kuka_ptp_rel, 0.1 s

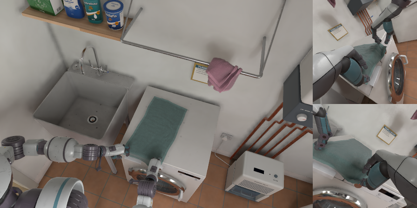R joints -29 23 34 132 24 -44 18, 370 -532 878, 31 -10 -95, 89 -32 32, 23, tips 22 36 154, 30 78 155, 6 79 154. L joints 63 12 -89 111 17 -54 42, 432 -328 883, 12 -24 -96, -44 86 -27, 25, tips 21 -35 154, 30 -80 155, 6 -81 155. Torso joints 537. Camera -98 -508 2265, 56 -1 -83, 3 -100 4

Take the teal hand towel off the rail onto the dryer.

R: GRIP(36.8)
R: SET_thumb({thumb_x -0.1, thumb_y 1.0, thumb_z -0.1})
R: SET_index({index_x 0.2, index_y -1.7, index_z 0.2})
R: SET_middle({middle_x -0.1, middle_y -1.0, middle_z 0.5})
L: GRIP(36.1)
L: SET_thumb({thumb_x 0.1, thumb_y -1.3, thumb_z -0.3})
